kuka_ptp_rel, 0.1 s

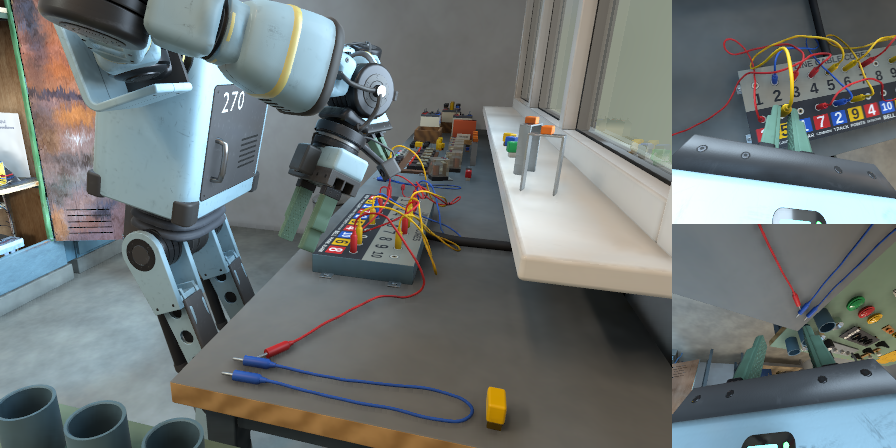R joints 120 60 -121 112 90 -100 6, 361 -401 137, -28 -39 -88, 72 -69 8, 52. L joints 103 53 -106 141 45 -69 74, 385 156 135, 50 -20 -84, -41 -91 -2, 11. Torso joints 496. Base. Camera 559 -946 347, -25 92 -32, 96 26 2

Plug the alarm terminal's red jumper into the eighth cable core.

R: PTP_REL {A1 -1.02, A2 -1.53, A3 -2.17, A4 -2.20, A5 -1.17, A6 -0.40, A7 -1.91}
L: PTP_REL {A1 -2.85, A2 -0.15, A3 -0.92, A4 0.01, A5 -5.86, A6 0.05, A7 2.03}
L: GRIP(0.0)
